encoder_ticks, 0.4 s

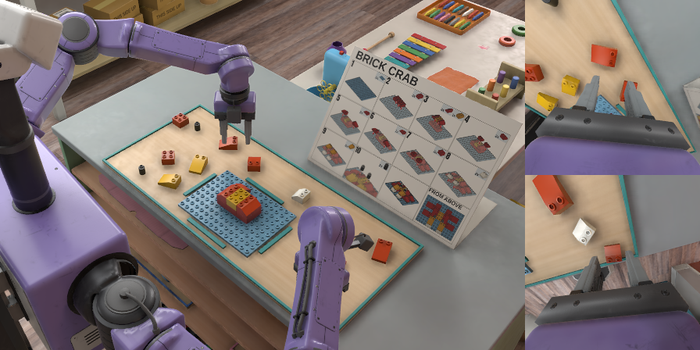R joints 88 86 100 126 -45 -119 -97, 393 -341 58, 0 1 -100, -4 -100 -1, 46. L joints 121 22 53 79 97 89 64, 573 130 69, 0 1 -100, 74 -67 0, 46. Torso joints 605. Base. Camera -112 -772 1004, 47 55 -68, 76 -65 0
3054,3028,3184,3481,1536,697,940,46,3427,2300,2652,2949,3155,3065,2780,46,605,0,0,2048

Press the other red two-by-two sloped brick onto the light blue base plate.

3048,3027,3178,3479,1522,706,942,46,3427,2300,2652,2949,3155,3065,2779,46,605,0,0,2048
